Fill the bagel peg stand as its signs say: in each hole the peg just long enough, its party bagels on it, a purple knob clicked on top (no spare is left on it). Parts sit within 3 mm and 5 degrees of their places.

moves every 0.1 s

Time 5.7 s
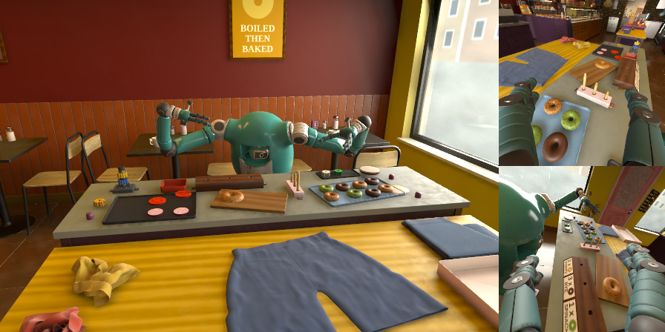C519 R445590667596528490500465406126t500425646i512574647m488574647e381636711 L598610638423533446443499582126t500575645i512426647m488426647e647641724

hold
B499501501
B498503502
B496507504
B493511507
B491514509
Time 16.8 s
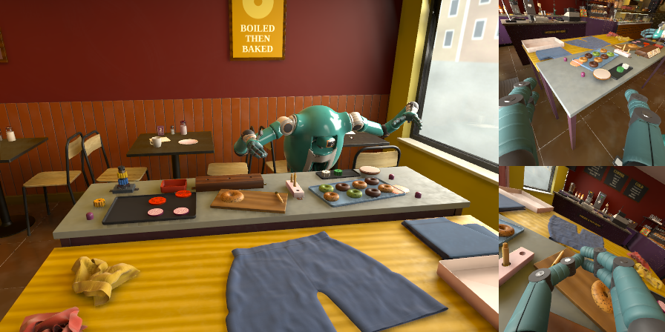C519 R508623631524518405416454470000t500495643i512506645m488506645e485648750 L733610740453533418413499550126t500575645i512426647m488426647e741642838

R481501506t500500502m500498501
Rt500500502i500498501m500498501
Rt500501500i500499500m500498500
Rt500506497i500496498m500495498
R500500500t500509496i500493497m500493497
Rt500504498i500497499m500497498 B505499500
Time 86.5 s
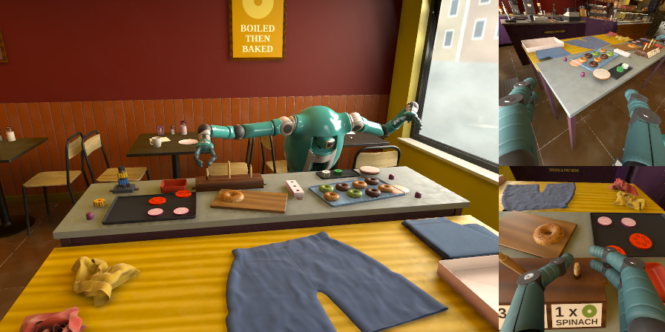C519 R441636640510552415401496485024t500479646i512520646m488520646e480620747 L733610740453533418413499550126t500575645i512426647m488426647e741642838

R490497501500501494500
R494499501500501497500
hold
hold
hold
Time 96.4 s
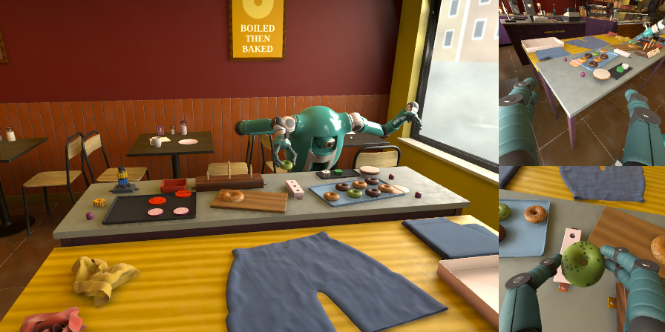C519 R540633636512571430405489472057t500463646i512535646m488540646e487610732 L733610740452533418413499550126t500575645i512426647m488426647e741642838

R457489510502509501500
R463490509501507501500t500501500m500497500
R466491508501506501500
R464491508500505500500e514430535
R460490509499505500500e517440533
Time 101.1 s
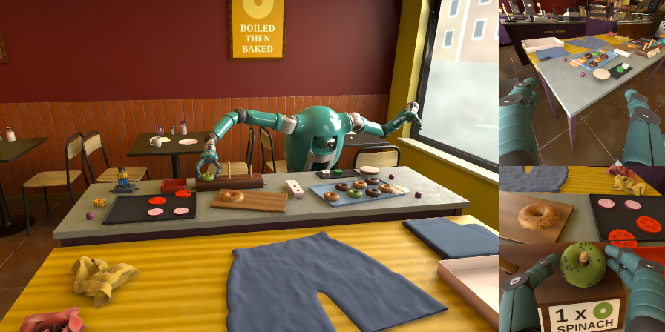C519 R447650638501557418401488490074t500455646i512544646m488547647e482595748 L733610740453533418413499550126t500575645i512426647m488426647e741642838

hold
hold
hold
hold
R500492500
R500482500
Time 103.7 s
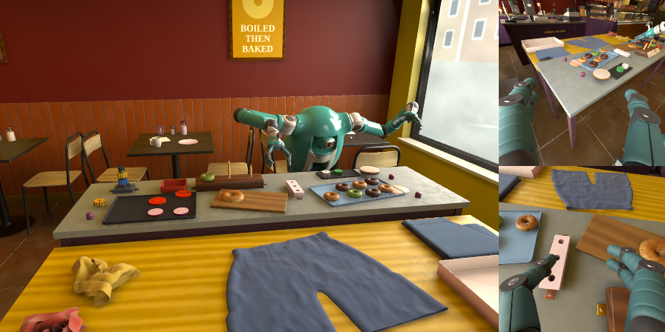C519 R535633633515563423405489473076t500453646i512545647m488546647e486593741 L733610740453533418413499550126t500575645i512426647m488426647e741642838

R554509497501497500500
R554508497501496500500
R553510497501496500500
R553509496501497500500
R553509496501497500500
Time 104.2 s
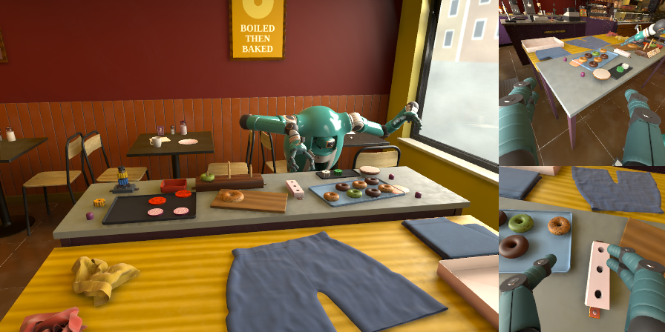C519 R568638631519564426407489466076t500453646i512545647m488546647e495599723 L733609740453533418413499550126t500575645i512426647m488426647e741642838

R553510497501497500500e529509466
R553510497501497500500
R553511496501497501500
R552514496501497501500
R551516497501497500500
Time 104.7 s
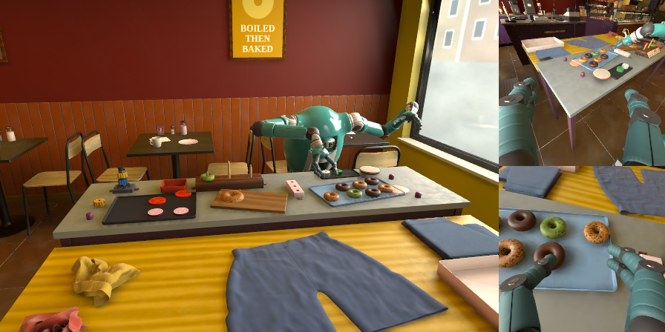C519 R596645629523566428409489461076t500453646i512545647m488546647e513606705 L733610740453533418413499550126t500575645i512426647m488426647e741642838

R546517497501497500500
R539518497501497500500
R528516498e522507489
R516513499500499500500
R507506500
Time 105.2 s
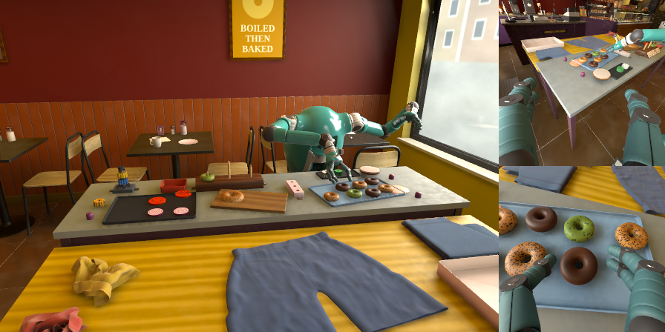C519 R612653629525567430410489457076t500453646i512545647m488546647e527611697 L733610740453533418413499550126t500575645i512426647m488426647e741642838

R502502500
hold
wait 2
R501505500
R502510499
R502513499
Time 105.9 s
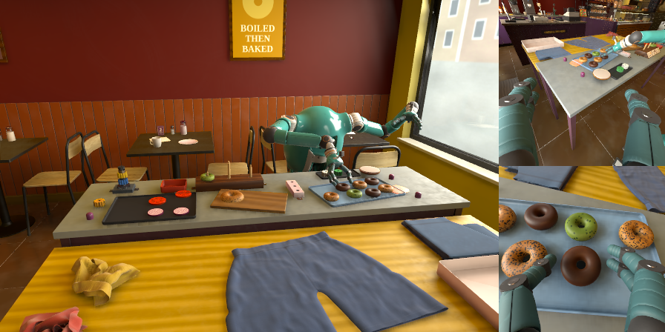C519 R613656628525567430410489457076t500453646i512545647m488546647e528612696 L733610740453533418413499550126t500575645i512426647m488426647e741642838

R501513500
R501512500
R500510500
R500505500
hold
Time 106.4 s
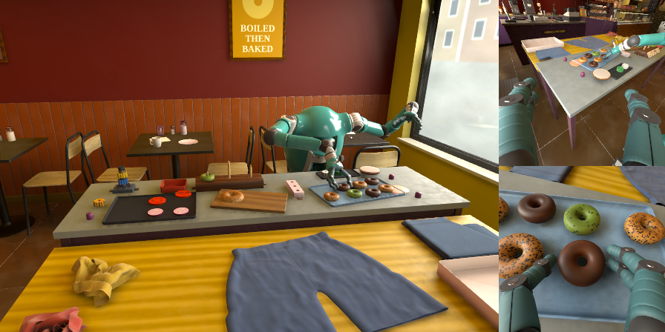C519 R613660628526567430410489457076t500453646i512545647m488546647e528615696 L733610740453533418413499550126t500575645i512426647m488426647e741642838

hold
R500500500t500508500i500495500m500495500
Rt500510500
Rm500495500
Ri500495500m500495500
Rt500500499i500500499m500499500
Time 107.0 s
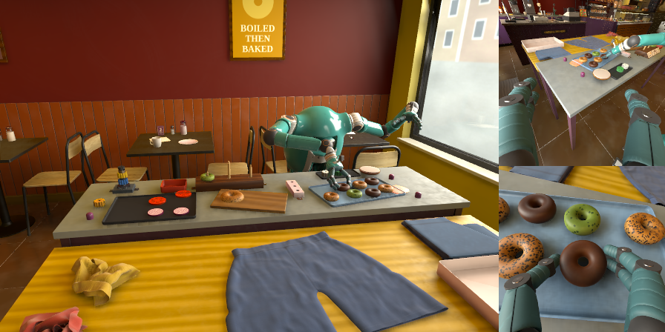C519 R613660628526567430410489457063t500461646i512539647m488542647e528615696 L733610740453533418413499550126t500575645i512426647m488426647e741642838

Rt500504499i500498500m500497500
Rt500507499i500497500m500495500
hold
Rt500507499i500496499m500493499
Ri500496499m500492499
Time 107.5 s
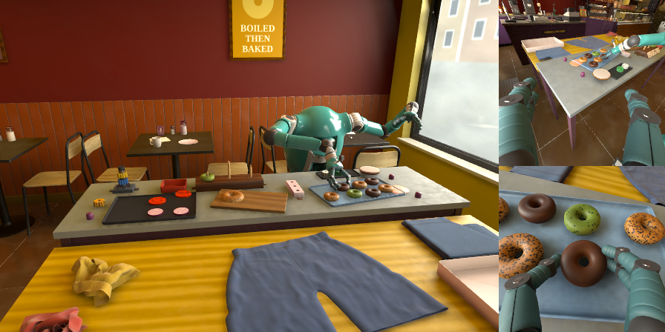C519 R613660628526567430410489457059t500463645i512537646m488541647e528615696 L733610740453533418413499550126t500575645i512426647m488426647e741642838

Rm500491499
Rt500506499
hold
R500495500t500505500m500494500
R500487500t500504500i500499501m500495500
R496477500i500500501m500496500
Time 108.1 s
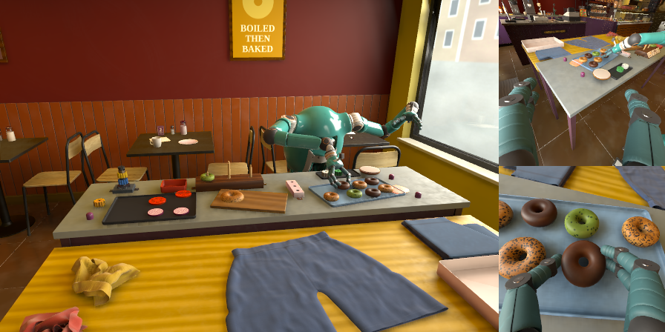C519 R613657628526566430410489457057t500464646i512536646m488540647e528614696 L733610740453533418413499550126t500575645i512426647m488426647e741642838

R489469501t500502500
R479466502500501500500t500501500i500501500m500497500
R468469502
R459475503500501500500m500498500
R453480503500502500500t500501500i500501500e465484523
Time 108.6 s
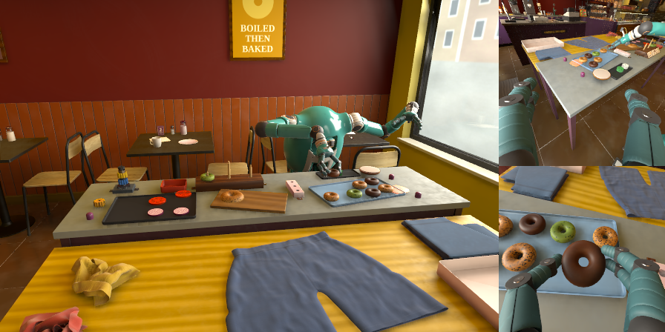C519 R597641629524566429409489459058t500464646i512537647m488540647e517606702 L733610740452533418413499550126t500575645i512426647m488426647e741642838

R449485503500502500500m500497500e465486526
R448488503500502500500t500502500i500499500m500496500e466487529
R447491504501502500500
R447491504500502500500t500503500
R447492504500502500500
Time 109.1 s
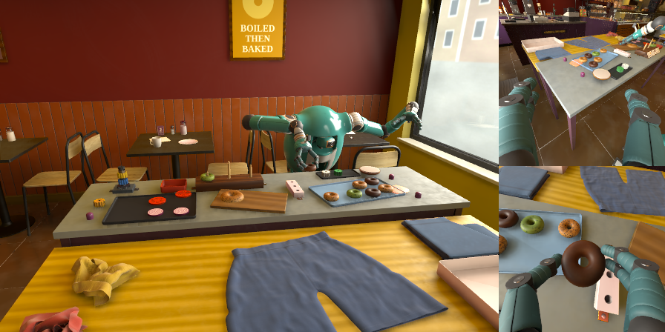C519 R572636631522566429408489462057t500463646i512536647m488540647e499599718 L733610740452533418413499550126t500575645i512426647m488426647e741642838

R446491503500503500500
R446491503t500502500m500497500
R447491503500502500500i500501500
R447491503500502500500t500501500m500498500
R446491503500502500500
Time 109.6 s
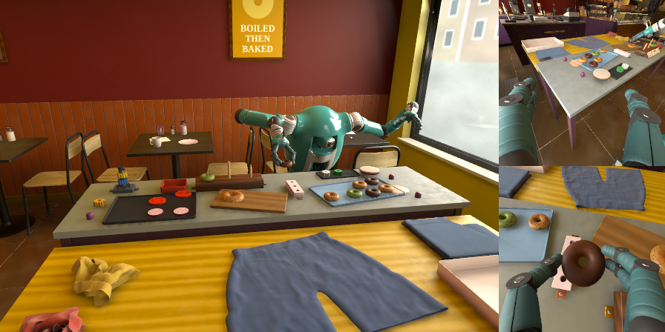C519 R539630633519566428407490466058t500463646i512537647m488540647e488594736 L733610740452533418413499550126t500575645i512426647m488426647e741642838

R446490503500503500500
R446491504
R447491504500502500500
R446492503500503500500
R446492503
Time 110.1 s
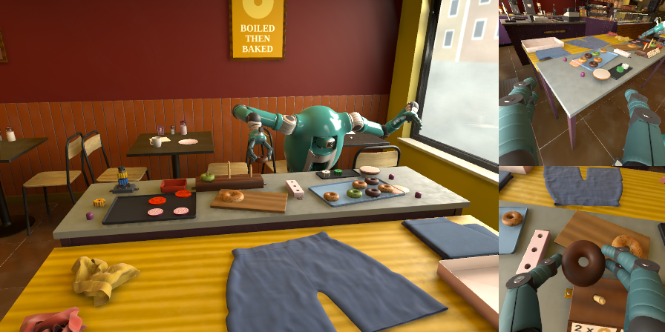C519 R510626634516567427405490470058t500463646i512537647m488540647e484589750 L733610740452533418413499550126t500575645i512426647m488426647e741642838

R446493503500502501500e497500512
R449495503500502501500
R454497503500502500500
R462500502500502500500
R473502501
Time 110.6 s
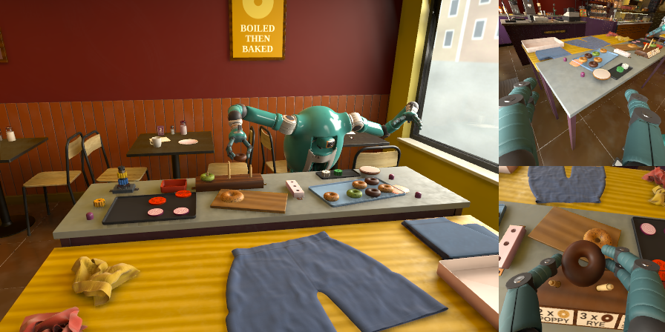C519 R486624636514567427404490473058t500463646i512537647m488540647e483589754 L733609740453533418413499550126t500575645i512426647m488426647e741642838

R485502501
R494501501
hold
hold
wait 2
R494500504
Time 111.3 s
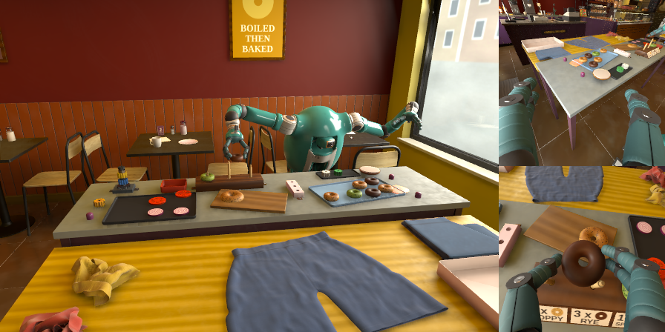C519 R483625636513567427404490473058t500463646i512537647m488540647e483589754 L733610740453533418413499550126t500575645i512426647m488426647e741642838

R486500508
R479501511t500502499
R478503512
R484507509m500497500
R492511505i500499500
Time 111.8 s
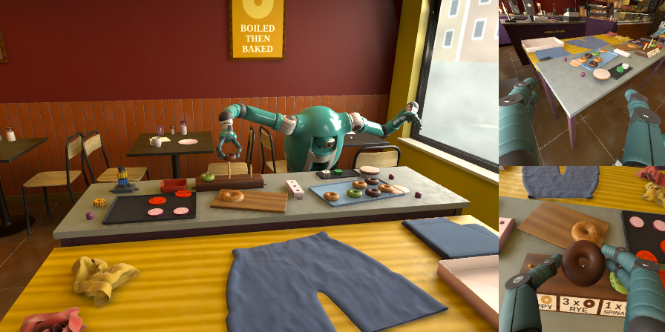C519 R474626641513567427404490473058t500464645i512537647m488540647e482589758 L733609740452533418413499550126t500575645i512426647m488426647e741642838

R497512501t500503500m500496500
R499513500i500498500
R501515500m500496499
R501517500t500502500i500499500
R500517499m500497500
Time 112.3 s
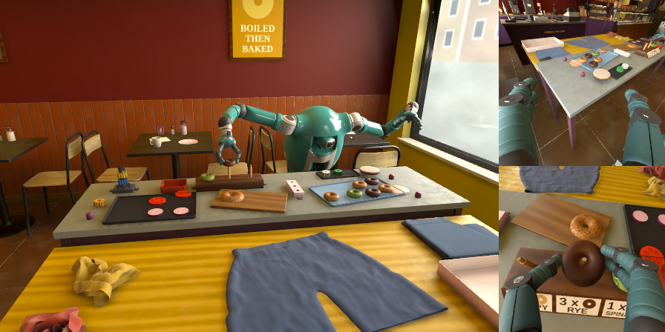C519 R474634641513567427404490473057t500464646i512536647m488539647e482589758 L733610740453533418413499550126t500575645i512426647m488426647e741642838

R499519499i500501500m500498500
R500519499t500501500
R500519500
R500519500
R500518500500501500500
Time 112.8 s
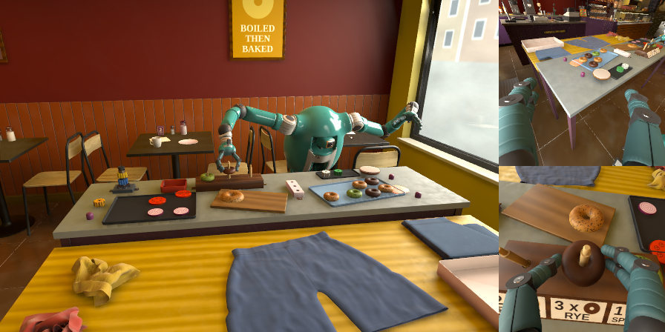C519 R474644641514567427404490473058t500463646i512536647m488540647e482590756 L733610740453533418413499550126t500575645i512426647m488426647e741642838

R499517500
R499514500m500498500
R500508499t500501500m500499500
Rt500499500i500501500m500501500
R500500500t500498500i500503500m500502500
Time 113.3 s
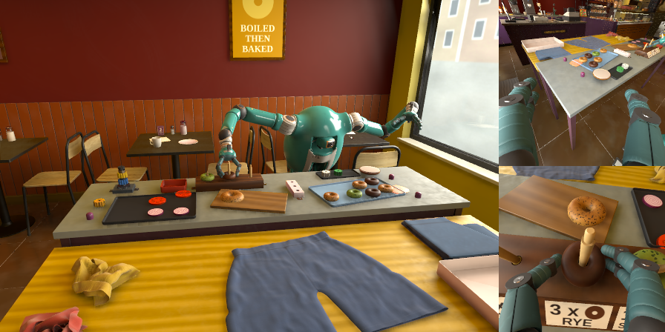C519 R473650641513567427404490474058t500463646i512537647m488540647e482591755 L733610740453533418413499550126t500575645i512426647m488426647e741642838

Rt500496500i500504500m500504500
Rt500495500i500505500m500505500
Rt500490500i500509500m500509500
Rm500505500
Rm500502500
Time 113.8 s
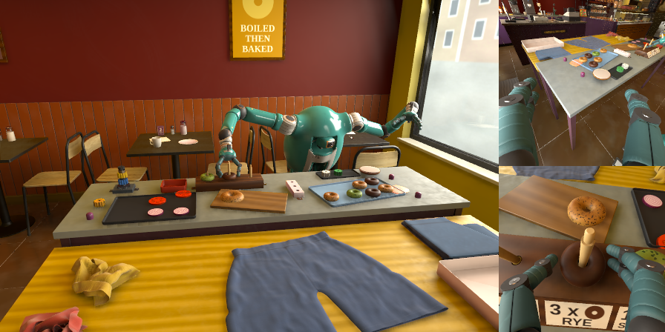C519 R473650641513567427404490474076t500453646i512545647m488548647e482591755 L733610740453533418413499550126t500575645i512426647m488426647e741642838

hold
hold
hold
R500492500
R501482500
R502471500
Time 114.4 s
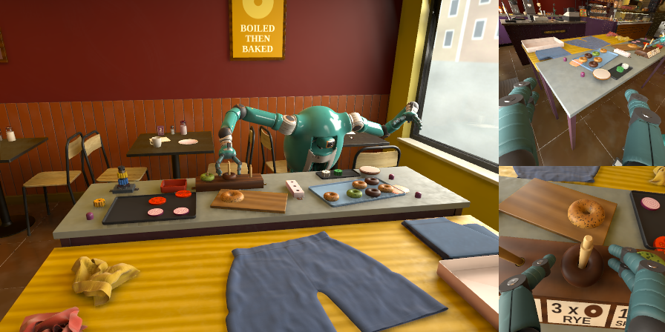C519 R473646641513567427404490474079t500451646i512547647m488548647e482590756 L733610740453533418413499550126t500575645i512426647m488426647e741642838

R505464500500499500500
R510459499499498500500e499499505
R518460497499497500500t500501500i500499500m500498500
R529465495500495500500t500504500i500498500
R537474493500494500500t500501500i500499500
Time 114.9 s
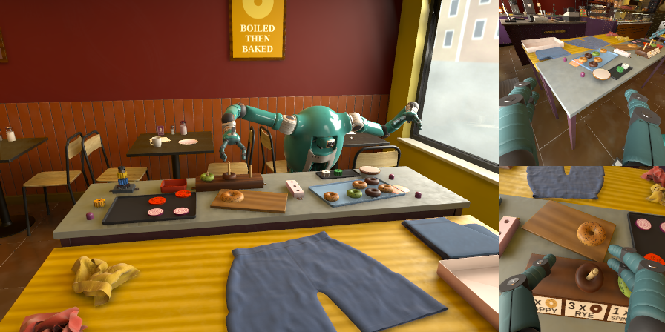C519 R481626640516566427405489470077t500452646i512547647m488547647e482589757 L733609740453533418413499550126t500575645i512426647m488426647e741642838

R545484491499493499500t500503500i500498500m500498500
R549494491499493499500t500498500i500500499m500500499
R550502491499492500500t500502500i500497500m500498500
R551506491499492500500t500499500i500501500m500501500
R552508491499492499500
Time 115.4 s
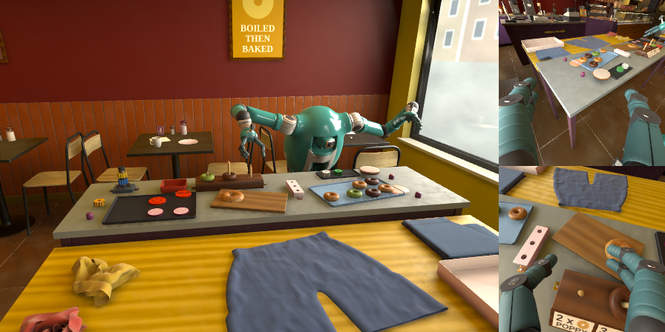C519 R507623635526565429410489457074t500454646i512545647m488546647e483589752 L733610740453533418413499550126t500575645i512426647m488426647e741642838

R552509491499492499500m500501500
R551509491499492499500
R551509491499492499500
R551509491499492500500
R551508491499492500500
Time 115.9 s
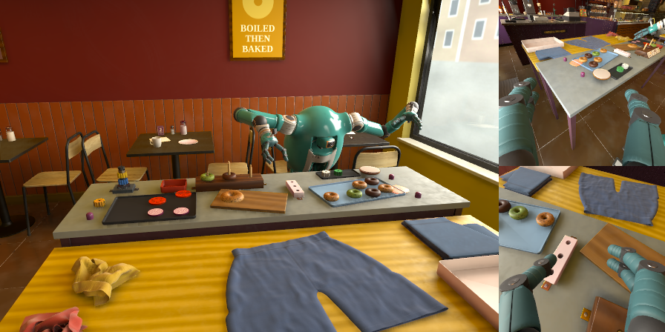C519 R533627631536564432416489446076t500453646i512546647m488546647e486593740 L733610740453533418413499550126t500575645i512426647m488426647e741642838

R552509491499492499500e511506474
R552509490499492499500
R552508491499492499500
R551509491499492499500
R550509491499492499500
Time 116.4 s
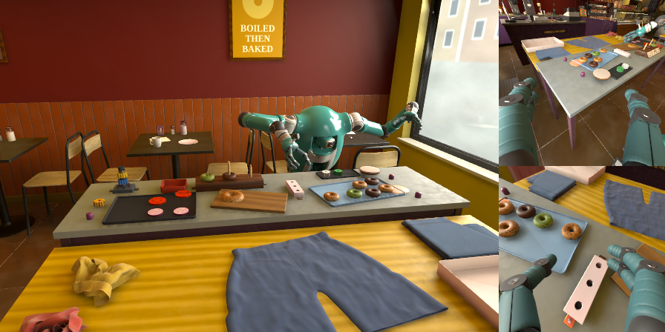C519 R564633626548562438426489433076t500453646i512546647m488546647e494598725 L733610740453533418413499550126t500575645i512426647m488426647e741642838

R551509490499493499500
R551508490498493499500e524507472
R551508490498492499500
R551508491499492500500
R551509491500492500500
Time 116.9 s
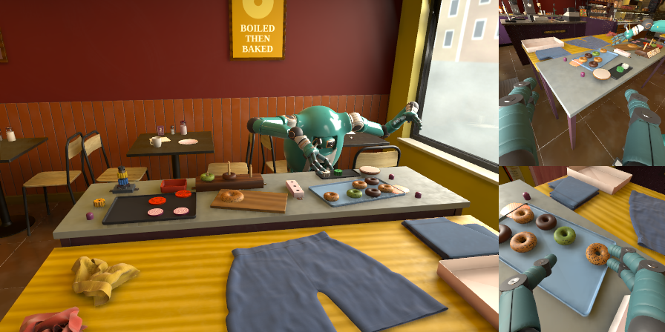C519 R592637621557560444437489423076t500453646i512546647m488546647e507603709 L733610740453533418413499550126t500575645i512426647m488426647e741642838

R551509490499492499500
R551509490499493499500
R551509491499493499500
R551510491499492499500e540510481
R550513490499492499500
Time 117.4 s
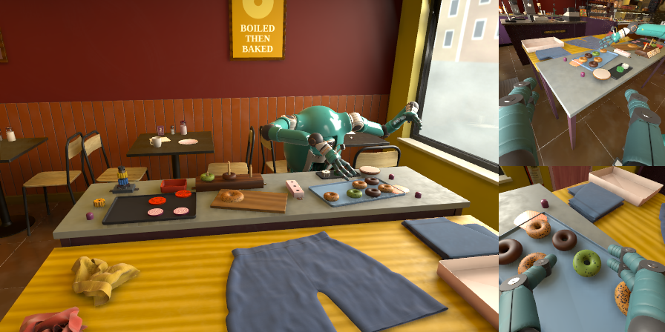C519 R620642616566559453449489415076t500453646i512546647m488546647e528609697 L733609740453533418413499550126t500575645i512426647m488426647e741642838

R549515490499493499500
R544518492499494499500
R537518493499495499500
R526514495499497499500
R516511497499498500500
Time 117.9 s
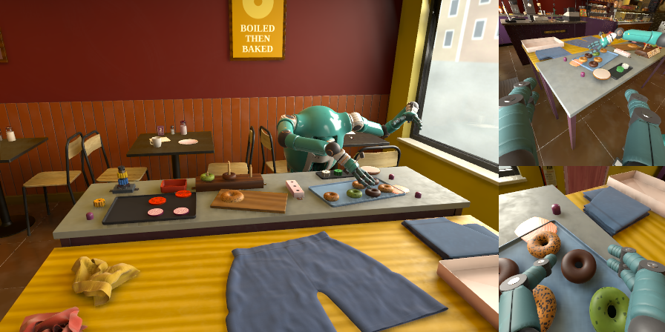C519 R642651613571557459458489410076t500453646i512546647m488546647e549617691 L733610740453533418413499550126t500575645i512426647m488426647e741642838

R507506498
hold
hold
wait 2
R501505501
R502511501
